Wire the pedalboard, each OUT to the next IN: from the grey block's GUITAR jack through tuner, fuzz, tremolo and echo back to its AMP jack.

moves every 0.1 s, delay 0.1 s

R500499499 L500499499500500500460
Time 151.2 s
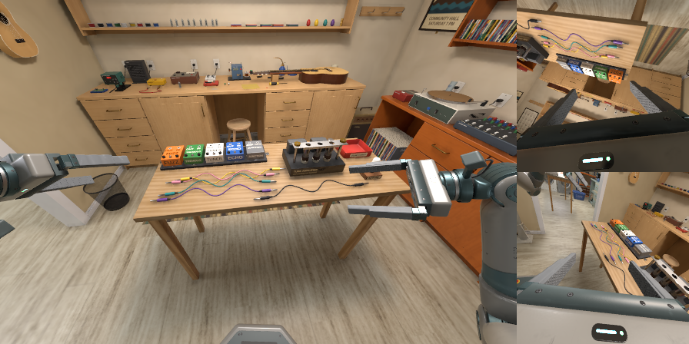C542 R559587330417542536533487593128e634627259 L393581339518558580410543489128e345607245

L502493501500499500460
L505483504499498500460
L507479506499496501460
L507483508498495501460
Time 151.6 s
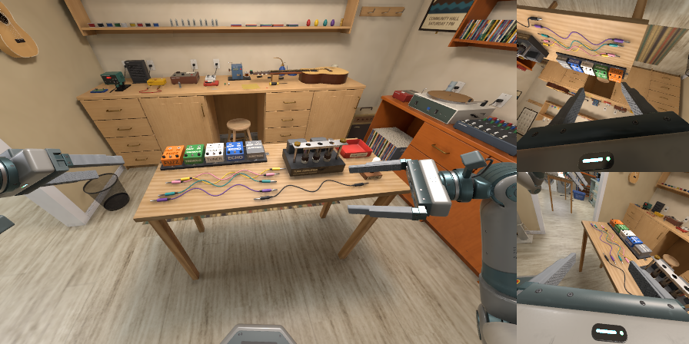C542 R559587330417542536533487593128e634627259 L394576341515559580410542486074e342600248

L507489509498494500460
L507492509498494500466
L508492509498493500500
L507493509499493501500
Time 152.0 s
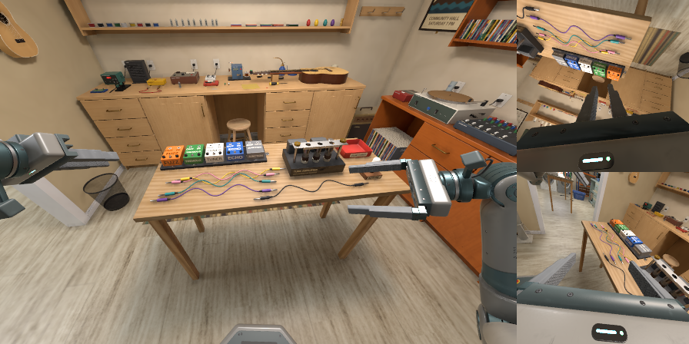C542 R559587330417542536533487593128e634627259 L397573345509561579412541478024e337586252

L507493509498494501500e493463514
L506494509498493500500e498473520
L506497509498492500500e505486531
L507501510497491500500e510496539
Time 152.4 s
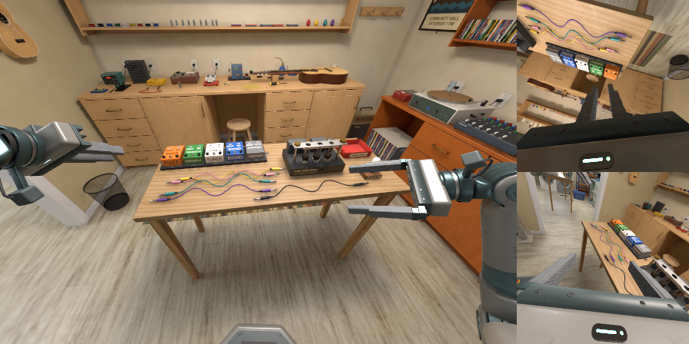C542 R559587330417542536533487593128e634627259 L398572348502563578414540470024e336575258

L508503511497491501500
L508503512497490501500
L509504511497490501500
L509504511497490501500
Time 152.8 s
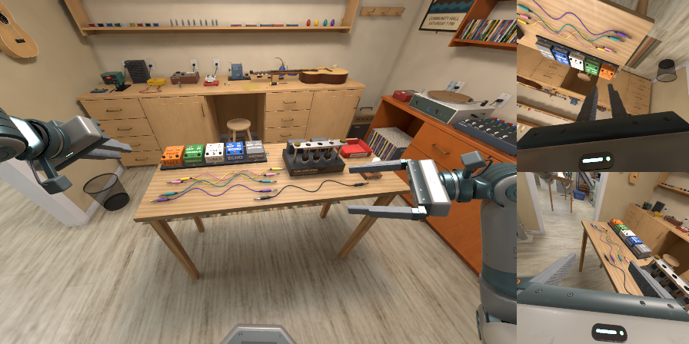C542 R559588330417542536533487593128e634627259 L401574353492566575418538457024e342578274

L509506511496489501500e524507546
L509509513496487501500e523495542
L510513514495485502500e516479536
L510515515495484502500e512463530
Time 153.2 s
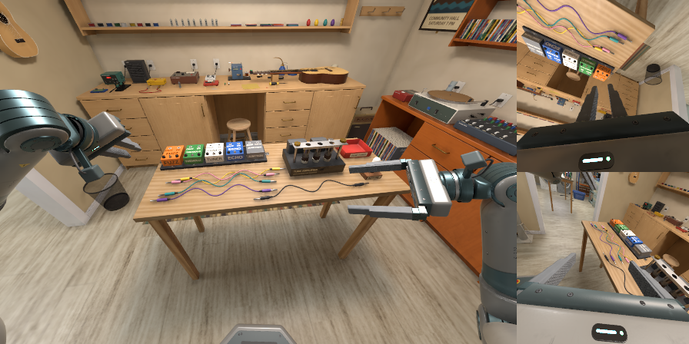C542 R559587330417542536533487593128e634627259 L404577357481569570424535445024e349576289

L510517514494483502500e511455528
L509520514494482501500e514452527
L508523513494481501500e518454528
Re499501502 L508525513493480501500e523457530
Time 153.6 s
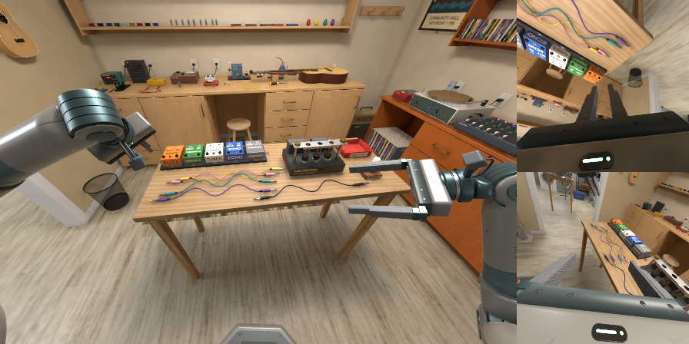C542 R559587330417542536533487593128e634626259 L408584363464574557440528425024e354560299

L508532514492476502500e532460536
L509539516490471503500e543463543
L509545516489468503500e550472545
L508548515489466503500e554485544
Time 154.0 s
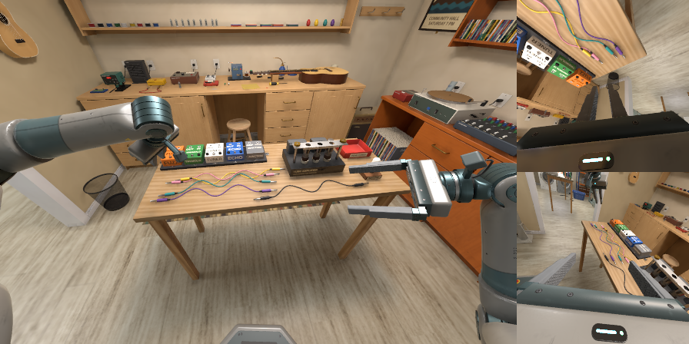C542 R559588330417542536533487593128e633627259 L410597368448577536464518409024e367548313

R500499499 L507550513489466503500e554493540
L506552511489466503500e556495537
L503551509491471502500e551498531
L501549507493476502500e542501523
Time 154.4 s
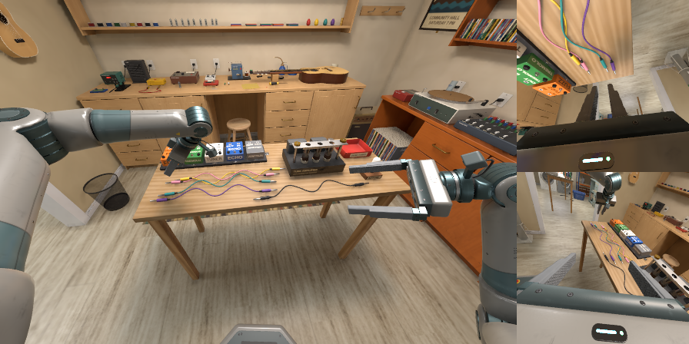C542 R559588330417542536533487593128e633627258 L412617373437577498506503400024e385545325

L498542505496485501500e531502516
L496535502498492500500e522501511
L496523501e509501504
L496515499e504502502
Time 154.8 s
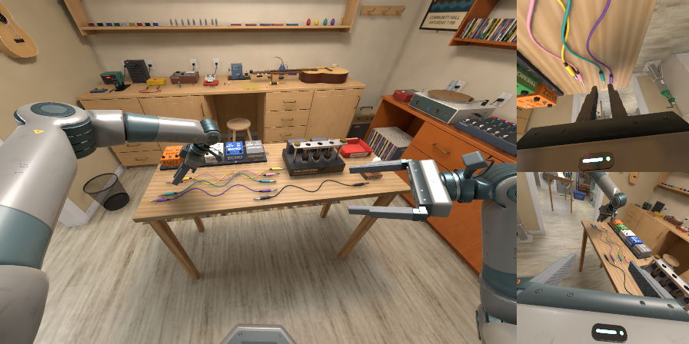C542 R559588330417542536533487593128e633627258 L412628374437576489517500401024e393546330

hold
L499503499
hold
hold
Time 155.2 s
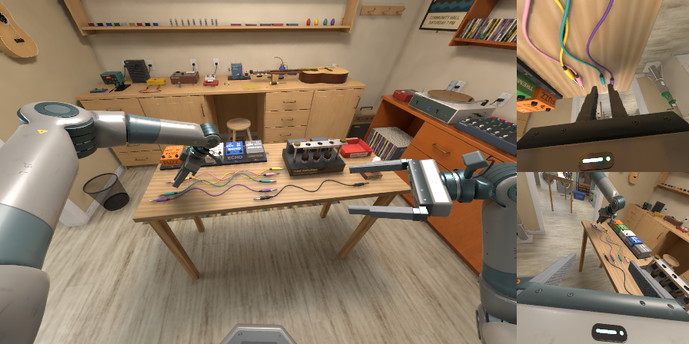C542 R559587330416542536533487593128e633627258 L411630374437577489517500401024e393546330

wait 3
L499499499
L499498498
hold
hold
L499499499
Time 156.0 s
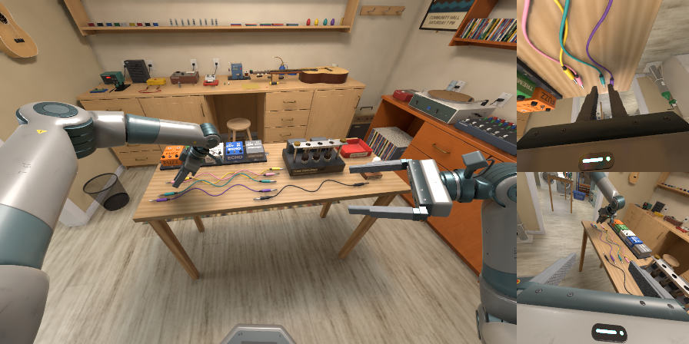C542 R559587330416542536533487593128e633627259 L411629374437577489517500401024e393545330

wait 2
L492506498500499500500
L485512497500498500500
L478521496500497500500
L476525496500497500500
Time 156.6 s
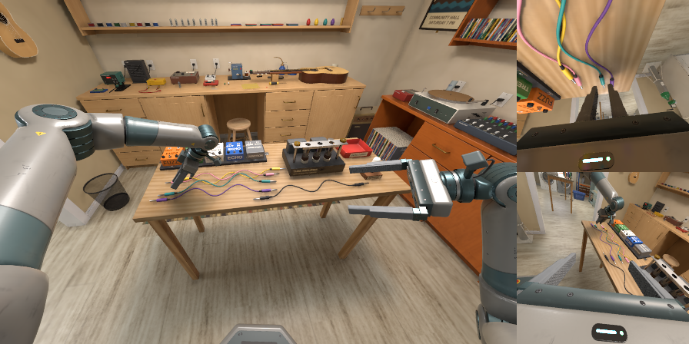C542 R559587330416542536533487593128e633627259 L407633374437577488518500402024e391548329

L478525496
L483522497500498500500
L488517497
L493512498
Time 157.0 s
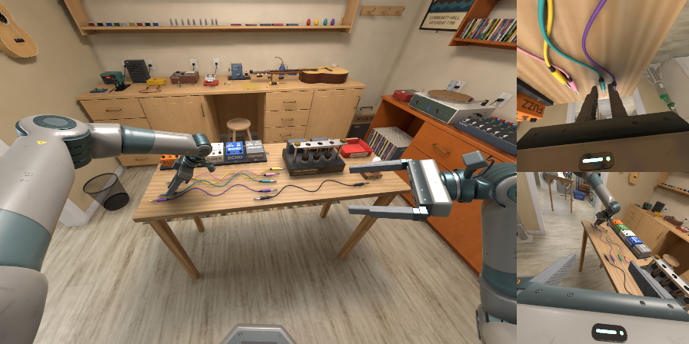C542 R559587330417542536533487593128e633627258 L401642372437577486521500402024e388553328

L496507498
L498504499
hold
hold
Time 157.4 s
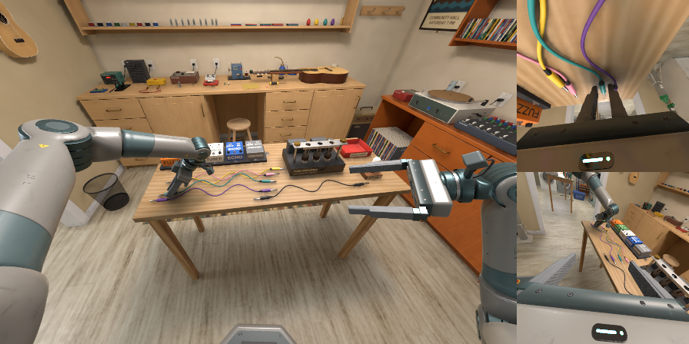C542 R559587330416542536533487593128e633627259 L400643372437577486521500402024e388554328

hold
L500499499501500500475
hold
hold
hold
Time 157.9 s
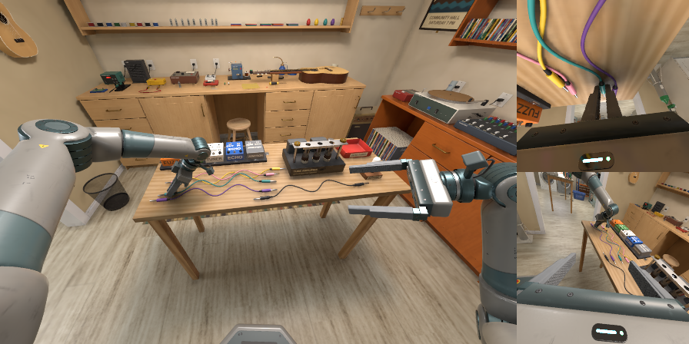C542 R559587330416542536533487593128e633627259 L400643372437577487521501402013e388554328

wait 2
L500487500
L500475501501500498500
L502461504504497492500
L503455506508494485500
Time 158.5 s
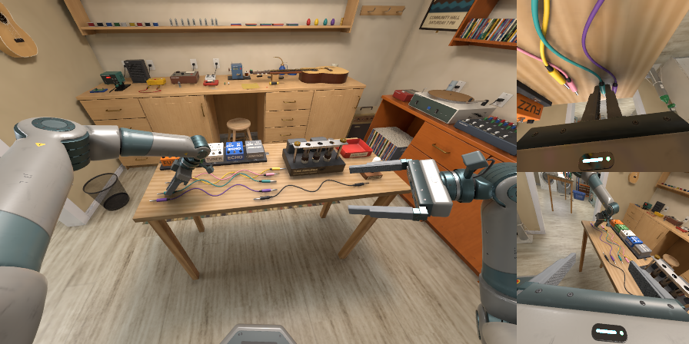C542 R559587330416542536533487593128e633627258 L400639373438578487521501402013e385550326

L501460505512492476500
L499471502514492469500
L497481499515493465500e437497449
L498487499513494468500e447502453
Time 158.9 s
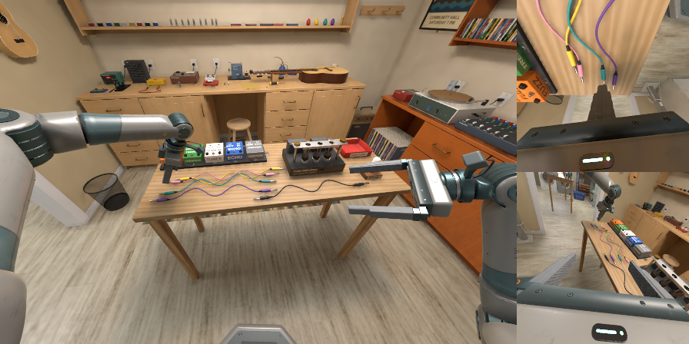C542 R559587330416542536533487593128e633627258 L401626375469595497532507406000e367544313

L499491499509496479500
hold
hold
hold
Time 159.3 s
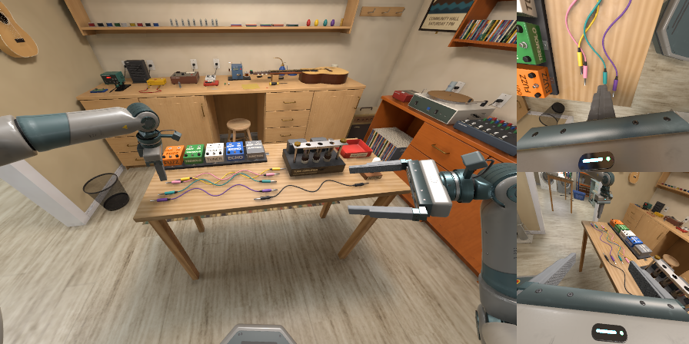C542 R559587330417542536533487593128e634627259 L401624375487599504537509408000e359545305

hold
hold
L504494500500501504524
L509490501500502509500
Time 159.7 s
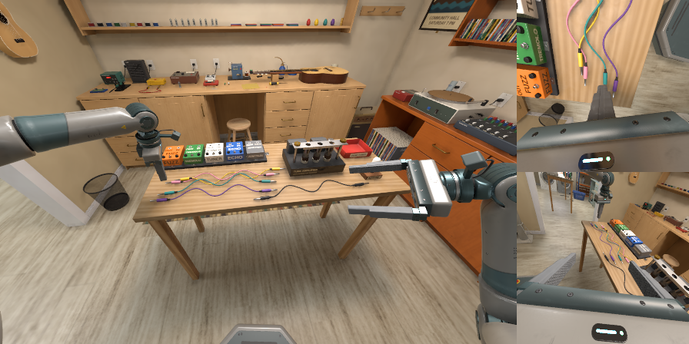C542 R559587330417542536533487593128e634627259 L401624375487599504537509407000e359545305

L517491502499504516500
L520497503497505522500
L521506503493506526500
L519512503489505527500
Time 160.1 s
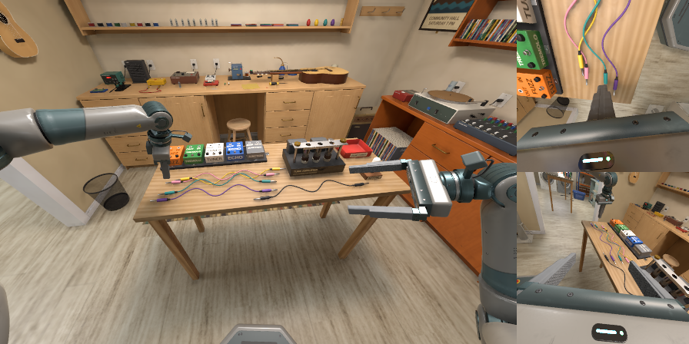C542 R559587330417542536533487593128e633627259 L407622376464593502529513405024e372542316

L513516501486504525500
L506517499485503521500
L499517498488502515500
L495517497492501510500
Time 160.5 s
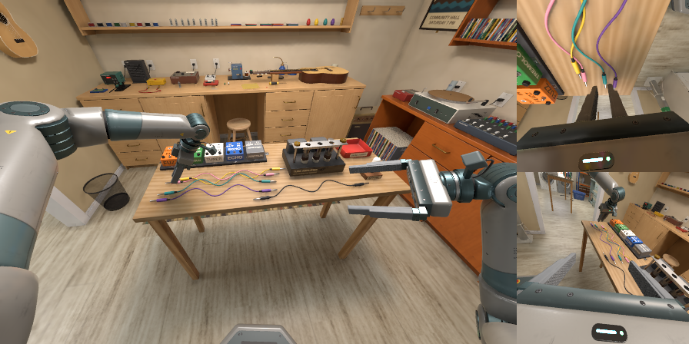C542 R559588330417542536533487593128e633627258 L410628376441580489523503403024e391546329

L494514497496500505500
L494510497
hold
hold
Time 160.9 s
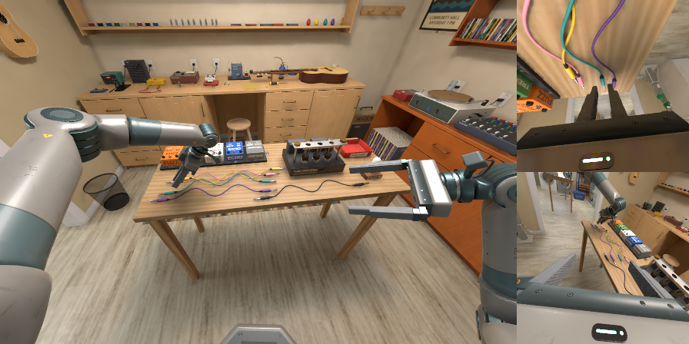C542 R559587330417542536533487593128e633627258 L408632376437577486523500403024e394549330

hold
L491508498
L482516496
L476523494
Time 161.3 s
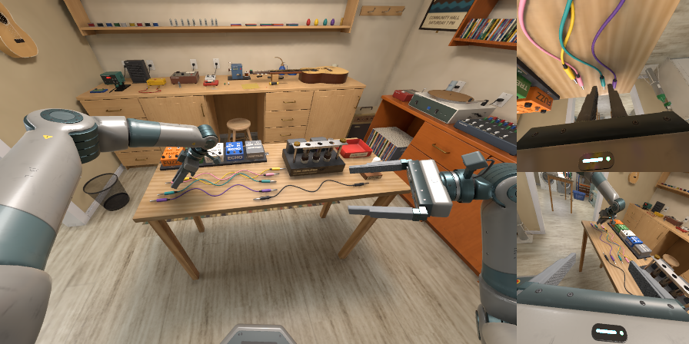C542 R559588330416542536533487593128e633627258 L406635376437577486523501403024e392550330

L478524494500500499500
L484520496e495508498
L490515497e499506500
L494509498e501505501
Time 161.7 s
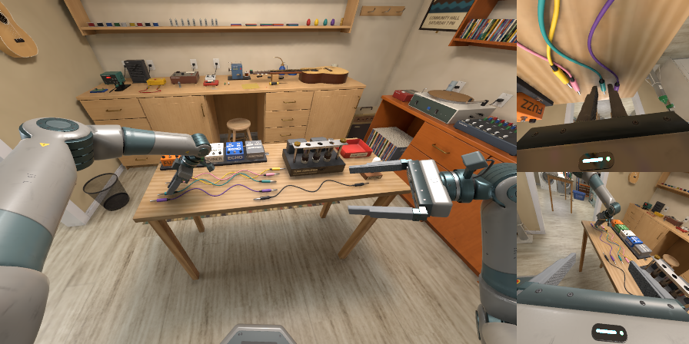C542 R559588330417542536533487593128e633627258 L400643374438577486523500403024e389553328

hold
hold
hold
L500499499500500500476
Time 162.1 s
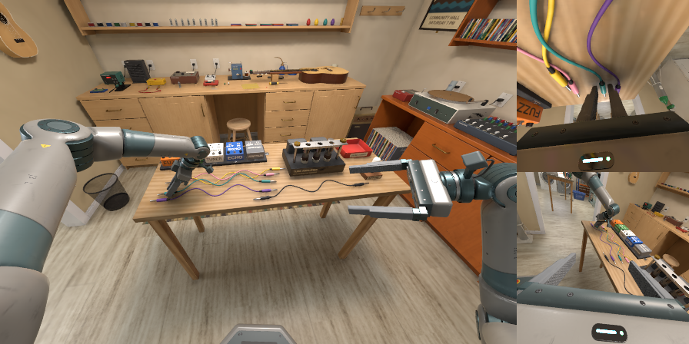C542 R559587330416542536533487593128e633627258 L399644374438577486523500403024e388554328

hold
hold
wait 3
L500489499
L500476501500500499500
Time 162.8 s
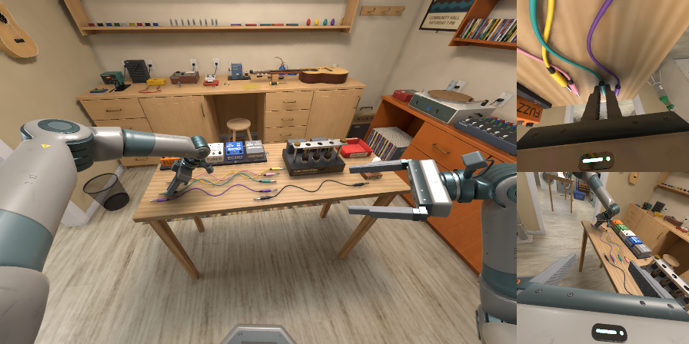C542 R559587330417542536533487593128e633627258 L399644374438577486523500403013e388553328

L503461506502499496500
L507452512505497492500
L513449521510494485500
L518452529514491479500
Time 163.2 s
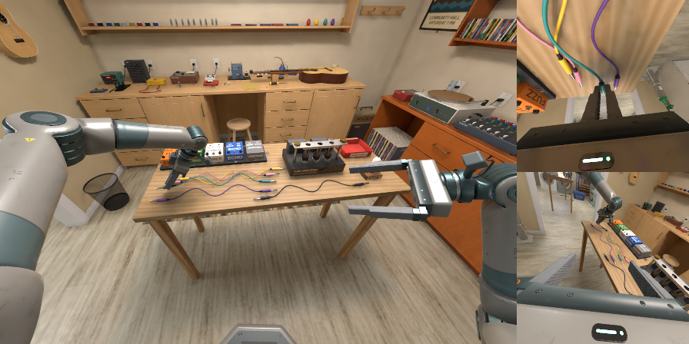C542 R559587330416542536533487593128e633627258 L401631377443581487525502403013e385545325

L523459537517489474500
L526466543518488472500
L529473547519488471500
L531477549519488471500
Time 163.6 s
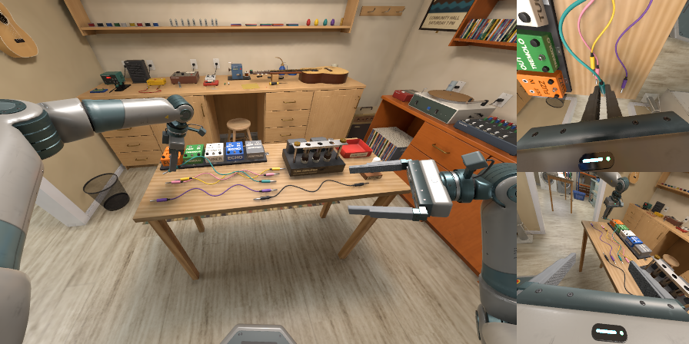C542 R559587330416542536533487593128e633627258 L409617390471596499539511409013e379541322

L532482550519488470500e491507495
L532484551520488470500
L532488553520488470500
L533490554520488471500
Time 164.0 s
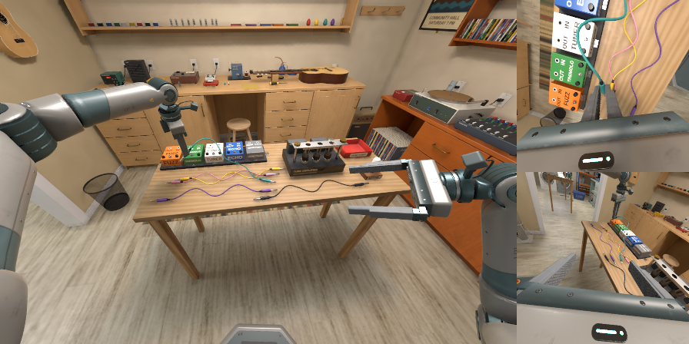C542 R559588330417542536533487593128e633627258 L421611410507597522559514420013e376545320

L533493555520488471500
L533495555520488471500
L532498556519489471500
L531501556518489472500
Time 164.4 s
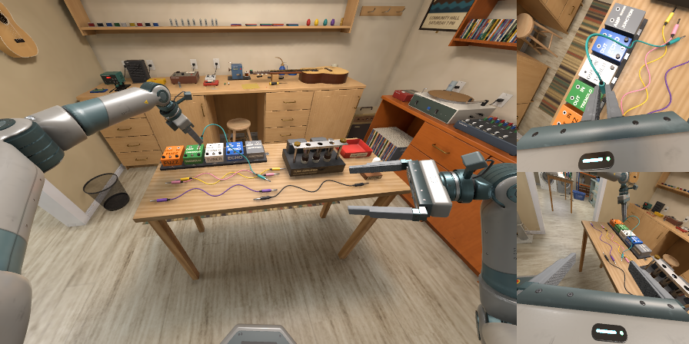C542 R559588330417542536533487593128e633627258 L433608430534583545573508432013e376554320

L528507554515491478500
L524513548511493485500
L517518536507496492500
L511520523
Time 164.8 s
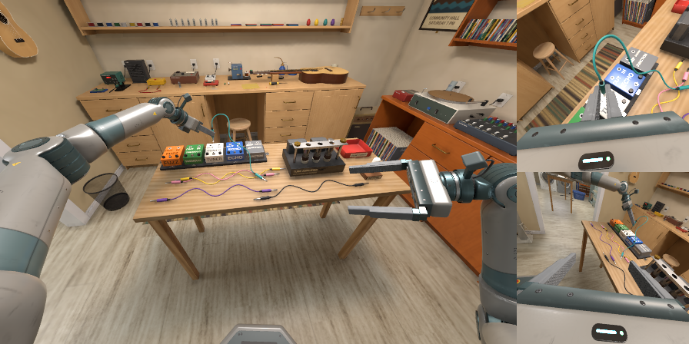C542 R559588330417542536533487593128e634627258 L440611446545568558579501439013e385565325

L505518511
L502512503
L501506500
hold
